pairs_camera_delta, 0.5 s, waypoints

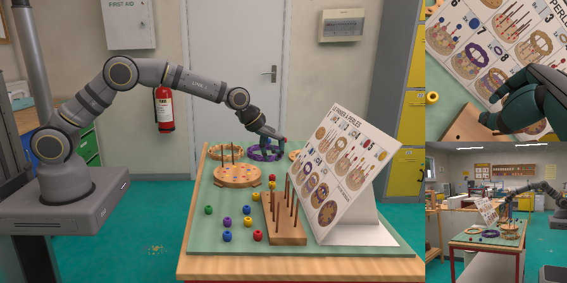R 181 50 875, 4 94 34, 100 -2 -6, 8, tips 13 25 104, 13 54 105, 6 37 62. Base. Camera 495, -3 -94 -33

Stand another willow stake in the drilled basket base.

position x=+37 y=+48 z=-33 grip=+1 thumb thumb_x=+0 thumb_y=+0 thumb_z=+0 index index_x=+0 index_y=-1 index_z=+0 middle middle_x=+0 middle_y=+0 middle_z=+0 | base forward=+0 left=+0 turn_left=+0.0
